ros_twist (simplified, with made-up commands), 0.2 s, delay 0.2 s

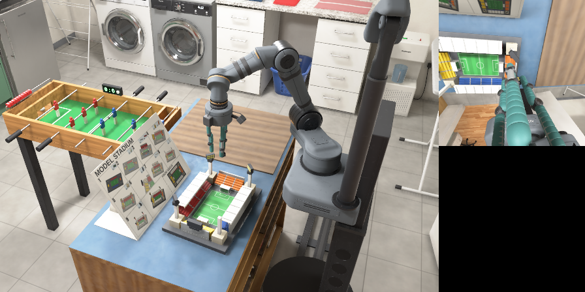R 439 78 193, 0 0 -100, 69 -72 0, 40. Base. Camera -65 1269 1173, 31 -74 -60, -92 -39 1

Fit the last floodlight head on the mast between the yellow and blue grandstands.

twist: {linear: {x: -0.090, y: 0.201, z: 0.056}, angular: {x: 0.01, y: 0.05, z: -0.85}}
gripper: {position: 0.030}
cmd_vel: {linear: {x: 0.000, y: 0.000}, angular: {z: 0.00}}
